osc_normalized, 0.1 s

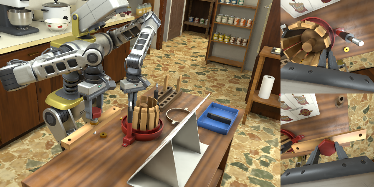R 386 -393 278, 0 0 -100, -3 -100 0, 48. L 364 -75 163, 0 0 -100, -53 -85 0, 8. Base. Camera 891 -1066 764, -40 81 -44, 88 47 7

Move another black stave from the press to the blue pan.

[0.000, 0.000, 0.000, 0.000, 0.000, 0.000, 0.31, -0.002, 0.001, 0.140, 0.000, 0.000, 0.000, 1.00, 0.000, 0.000, 0.000]
